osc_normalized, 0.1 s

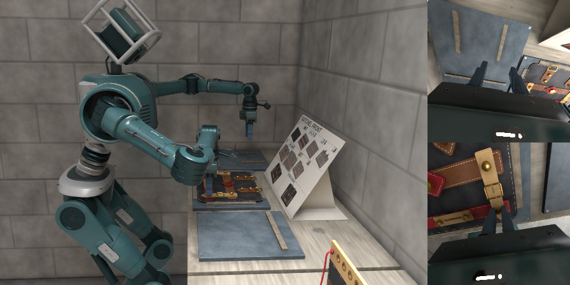R 351 -112 29, 0 0 -100, 1 -100 0, 13. L 549 279 129, 0 -1 -100, 0 -100 1, 48. Base. Camera 289 -1296 539, 6 96 -27, 100 -6 2

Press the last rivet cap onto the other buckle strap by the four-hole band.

[0.000, 0.000, 0.000, 0.000, 0.000, 0.000, 0.57, 0.000, 0.000, 0.000, 0.000, 0.000, 0.000, 0.12, 0.000, 0.000, 0.000]
